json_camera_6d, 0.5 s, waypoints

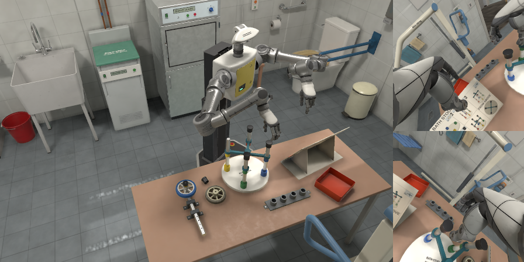R 416 14 1654, 6 78 62, 49 52 -70, 63, tips 12 11 134, 25 90 135, 6 90 135, -11 90 132. L 620 -134 1709, 5 78 62, -14 -61 78, 41, tips 12 -11 134, 16 -90 135, 7 -47 80, -11 -44 71. Base. Camera 2207, -3 -75 -66
{"right": {"position": [0.416, 0.014, 1.654], "rotation": [0.867, -0.352, 0.352, 0.494, 0.519, -0.697], "gripper": 0.063, "thumb": [0.012, 0.011, 0.134], "index": [0.025, 0.090, 0.135], "middle": [0.006, 0.090, 0.135], "ring": [-0.011, 0.090, 0.132]}, "left": {"position": [0.620, -0.134, 1.709], "rotation": [-0.989, 0.125, -0.083, -0.143, -0.607, 0.782], "gripper": 0.041, "thumb": [0.012, -0.011, 0.134], "index": [0.016, -0.090, 0.135], "middle": [0.007, -0.047, 0.080], "ring": [-0.011, -0.044, 0.071]}, "base": [0.000, 0.000, 0.000]}

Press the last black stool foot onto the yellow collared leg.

{"right": {"position": [0.418, 0.013, 1.654], "rotation": [0.867, -0.348, 0.356, 0.494, 0.521, -0.695], "gripper": 0.062, "thumb": [0.012, 0.012, 0.134], "index": [0.025, 0.089, 0.135], "middle": [0.006, 0.091, 0.135], "ring": [-0.011, 0.090, 0.132]}, "left": {"position": [0.623, -0.135, 1.711], "rotation": [-0.989, 0.123, -0.085, -0.143, -0.606, 0.782], "gripper": 0.041, "thumb": [0.012, -0.011, 0.134], "index": [0.016, -0.090, 0.135], "middle": [0.007, -0.047, 0.080], "ring": [-0.011, -0.044, 0.071]}, "base": [-0.022, -0.022, -0.050]}
